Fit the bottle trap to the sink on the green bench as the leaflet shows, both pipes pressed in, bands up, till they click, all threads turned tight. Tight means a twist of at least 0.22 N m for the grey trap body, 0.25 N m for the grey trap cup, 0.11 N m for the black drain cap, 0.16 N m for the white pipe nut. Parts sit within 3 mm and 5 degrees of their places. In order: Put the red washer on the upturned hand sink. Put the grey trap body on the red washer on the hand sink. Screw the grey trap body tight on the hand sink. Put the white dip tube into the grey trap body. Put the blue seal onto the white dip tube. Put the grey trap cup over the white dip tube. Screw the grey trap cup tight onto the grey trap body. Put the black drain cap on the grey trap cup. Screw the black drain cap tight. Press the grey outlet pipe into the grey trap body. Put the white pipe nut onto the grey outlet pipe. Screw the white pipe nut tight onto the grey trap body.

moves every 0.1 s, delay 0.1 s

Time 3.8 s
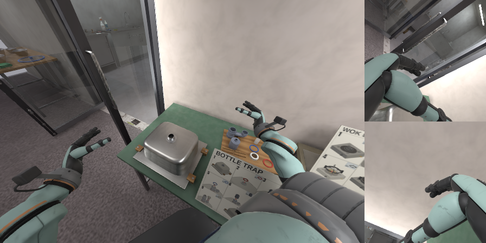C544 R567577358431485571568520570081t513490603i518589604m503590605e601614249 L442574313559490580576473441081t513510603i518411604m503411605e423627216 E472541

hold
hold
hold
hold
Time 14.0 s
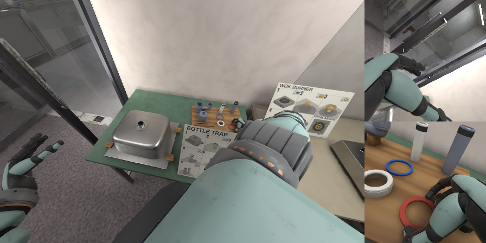C551 R600676387452588507512499599037t517504597i514571597m505536559e598583321 L421572292532490594590473467081t513510603i518411604m503411605e433625195 E454549

R498500499t496505500i499498500
R499496500
R499493500
R499490499t499503500i500497499
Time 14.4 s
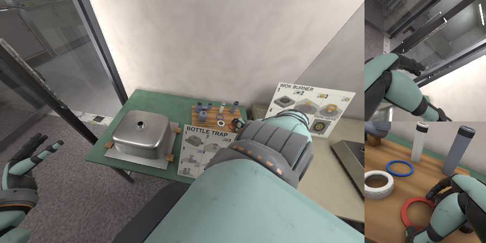C551 R599675386452588506512499599033t514507597i513570597m505536559e599581320 L421572292532490594590473467081t513510603i518411604m503411605e432625194 E454549

R499488498t499502499
R499485498t499502499
R500483499t499497497i500504497m500500503
R500479499t500500494i500501495
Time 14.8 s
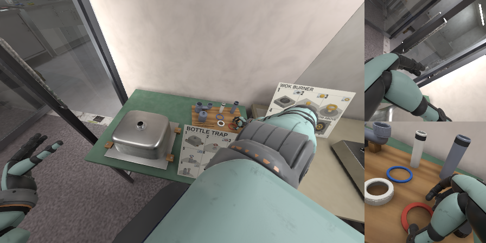C551 R599670386453588507513499599031t513509596i513569596m505536560e602574320 L421572292532490594590473467081t513510603i518411604m503411605e432625194 E454549

R500478499i500500496
R499485499t500502496i500498497
Rt500504499i500497499
Rt500501500i500500499
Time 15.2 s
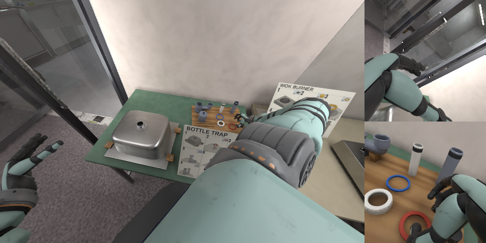C551 R599664386452588507513499599028t513511591i513567591m505536562e604568320 L421572292532490594590473467081t513510603i518411604m503411605e432625194 E454549

Ri499500500
Ri500501500
R503498497t500496502i500505504
R510497494t499491508i500507509
R515498491t499491508
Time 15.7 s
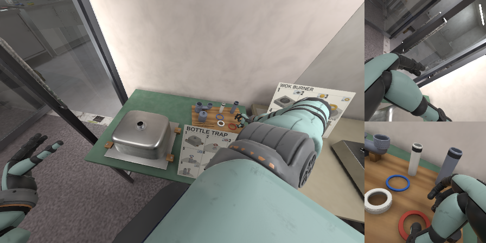C551 R601664385452588507512499599035t513507594i513573596m505536562e604568319 L421572292532490594590473467081t513510603i518411604m503411605e432625194 E454549

R515500491499501501500i500505505
R510501493t500498502
R504500496
R501499499
